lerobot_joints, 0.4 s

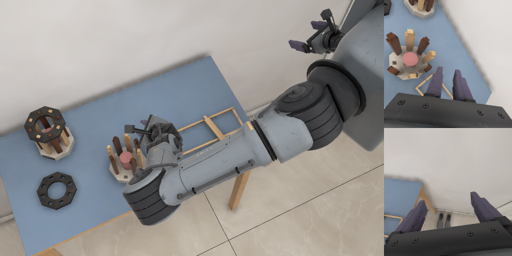R joints -49 -8 -1 129 9 -28 163, 317 -263 287, 77 -14 -62, -6 -99 15, 94. L joints 45 62 -103 99 8 -32 -58, 468 329 200, 65 -8 -76, 34 -86 39, 25. Torso joints 683. Base. Camera -79 687 1493, 30 -33 -90, -70 -71 2
{"right_j1.pos": -48.6, "right_j2.pos": -8.1, "right_j3.pos": -1.1, "right_j4.pos": 129.3, "right_j5.pos": 9.0, "right_j6.pos": -28.4, "right_j7.pos": 163.2, "right_grip.pos": 100, "left_j1.pos": 45.3, "left_j2.pos": 62.4, "left_j3.pos": -102.6, "left_j4.pos": 98.9, "left_j5.pos": 8.1, "left_j6.pos": -31.6, "left_j7.pos": -58.2, "left_grip.pos": 26, "t1.pos": 682.6, "forward.pos": 0.0, "left.pos": 0.0, "turn_left.pos": 0.0}

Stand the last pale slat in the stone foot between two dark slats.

{"right_j1.pos": -48.6, "right_j2.pos": -8.0, "right_j3.pos": -1.0, "right_j4.pos": 129.0, "right_j5.pos": 9.0, "right_j6.pos": -28.2, "right_j7.pos": 163.3, "right_grip.pos": 100, "left_j1.pos": 37.1, "left_j2.pos": 55.8, "left_j3.pos": -98.7, "left_j4.pos": 99.9, "left_j5.pos": 16.9, "left_j6.pos": -37.9, "left_j7.pos": -34.3, "left_grip.pos": 26, "t1.pos": 683.9, "forward.pos": -0.1, "left.pos": 0.1, "turn_left.pos": 0.0}
